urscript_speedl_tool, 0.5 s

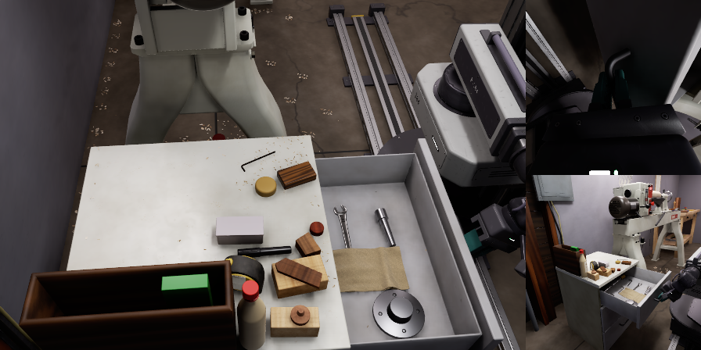R 410 848 505, -58 81 -4, -81 -58 -7, 10. Base. Camera 1383, 0 77 63, 100 0 0

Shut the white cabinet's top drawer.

speedl(in_tool([-0.001, 0.087, 0.062, 0.00, 0.00, 0.00]), a=5)
rq_move(255)
set_base([0.000, 0.000, 0.000])
